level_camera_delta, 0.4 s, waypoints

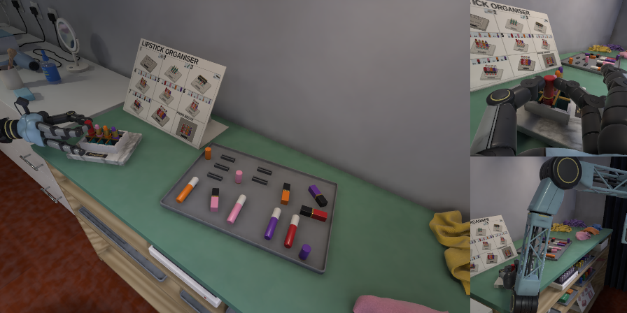R -461 489 693, 97 -1 25, 25 0 -97, 12, tips 0 -18 175, 30 95 176, 0 18 177, -30 108 170. Camera 581, 5 65 76, 100 -8 0

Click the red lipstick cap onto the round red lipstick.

R499512499500500500488t500524489i500500500m500463480r500500500
